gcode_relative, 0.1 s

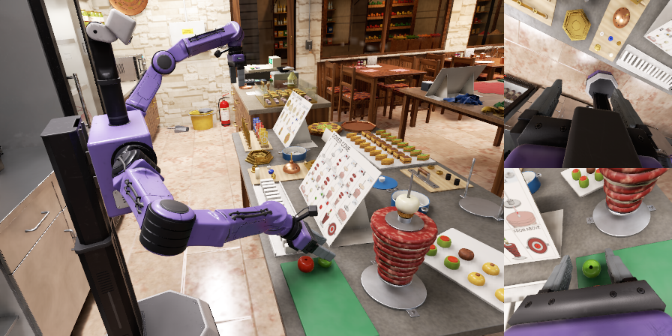R 542 -453 73, 74 -20 -64, -26 -97 0, 62. L 577 318 457, 0 0 -100, 0 -100 0, 94. Base. Camera 85 -1065 693, 33 85 -42, 92 -39 -6

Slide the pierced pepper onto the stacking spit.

T1 G91 G1 X0.0 Y0.2 Z-2.9
